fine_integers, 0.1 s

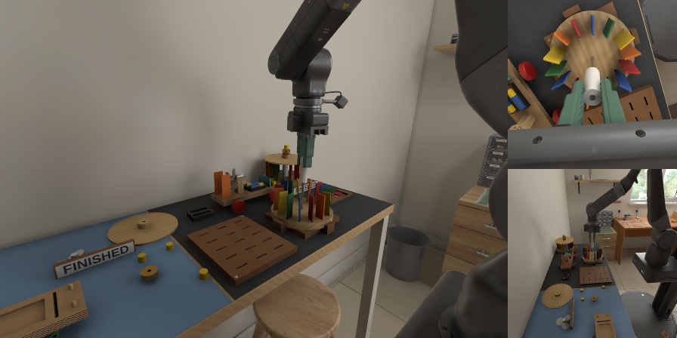R 491 -143 960, 0 0 -100, -94 33 0, 18. Base. Camera 93 339 1117, 75 -60 -28, -63 -78 0
49142,-14294,96038,-18184,25597,-20,1764,0,0,0

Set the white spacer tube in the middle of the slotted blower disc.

49142,-14338,95653,-18187,25600,-20,0,-10,-6,0
